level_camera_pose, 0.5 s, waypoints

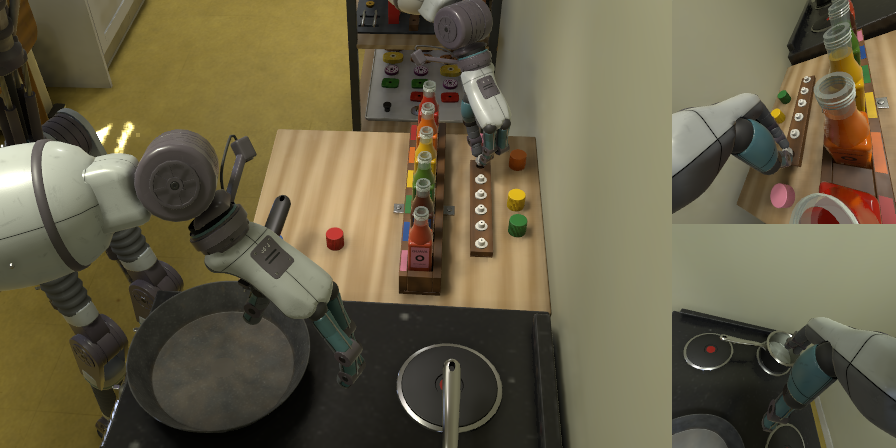R -83 762 570, 0 100 0, 83 0 -55, 119, tips 21 -14 152, 30 130 154, 6 130 155. L 229 1036 1209, 0 100 0, -47 0 88, 0, tips 21 -44 153, 24 -71 155, 9 -54 90. Base. Camera 1084, -4 71 70, 100 5 0
R479690393500600500583500445119t500500500i500500500m500500500 L557759552500600500453500588000t500500500i500500500m500500500 B500500500

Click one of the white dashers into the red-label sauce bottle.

L552727555500600500453500588000t501493498i501506498m500500492
